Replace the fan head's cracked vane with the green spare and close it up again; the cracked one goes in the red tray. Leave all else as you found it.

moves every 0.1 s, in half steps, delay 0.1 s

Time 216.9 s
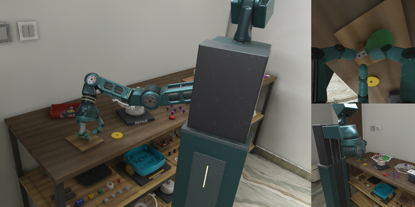C526 R436665501500600500519500598028t500478636i520511636m481511636e503616508

R500514500
R500512500
hold
R500504500
hold
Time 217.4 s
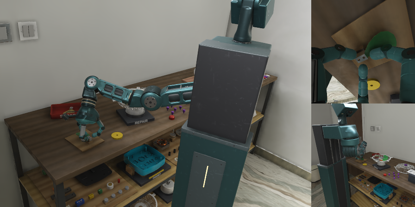C526 R436668501500600500519500598028t500478636i520511636m481511636e504617508

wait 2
Rt500506500i496498500m504498500
hold
Rt500505500i496497500m504498500
Rt500504500i496497500m504497500
Rt500503500i496497500m504497500
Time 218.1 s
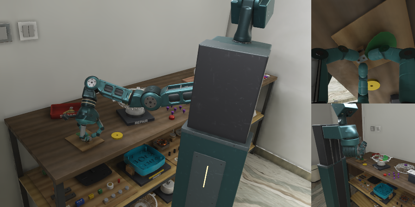C526 R436669501500600500519500598019t500483636i516509637m484509636e504617508

Rt500500499i498499499m502499499
Rt500503497i496497496m506497495
Rt500506495i492496493m510494492
Rt500508495i492495494m511494492
hold
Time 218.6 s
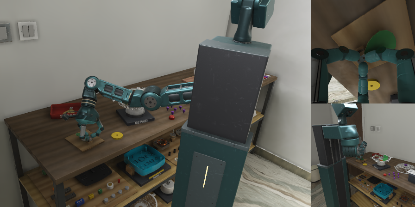C526 R436669501500600500519500598014t500484636i511506634m486508636e504617508

Rt500505496i498499499m507496495
hold
hold
R500496500m507495495
R500490500
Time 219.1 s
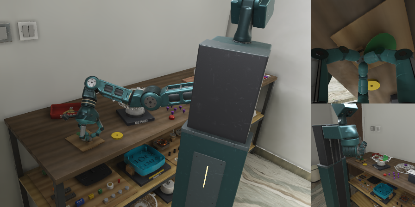C526 R436669501500600500519500598012t500484636i510506633m486508636e504617508

R500482500
R500476500t500506496i499499499m508495494
R502464501i499499499m508494494
R502458501t500507495i498498499m508494493
R500462500i498498499m508494493
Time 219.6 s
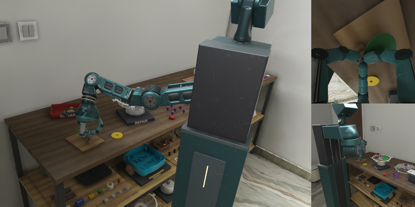C526 R436662501500600500519500598012t500484636i510506633m486508636e503615508

R500472500i498498499m508494493
R500484500m508493493
R500492500m508493493
Rm508493493
Ri498498499m508493493
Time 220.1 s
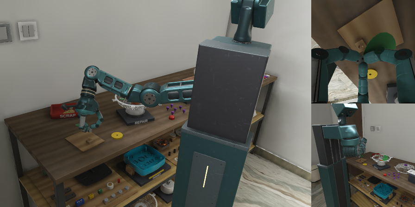C526 R436657501500600500519500598012t500484636i510506634m486508636e503613508

Ri498498499m508493493
Ri498498499m508493493
Ri498498498m508493493
R500496500i498498498m508492493
R500486500499498502500i498497498m508492493e500490500
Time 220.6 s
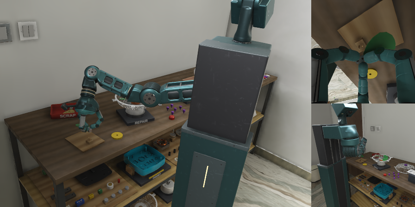C526 R436657501500600500519500598012t500484636i510506634m486508636e503613508

R501476498i498497498m508492493e502478501
R500470500500500500500i498497498m509492493e500468500
R500462500t500508494i497497497m509492492e500464500
R500454500i497497497m509491492e500462500
R500454500i497497497m509491492e500462500
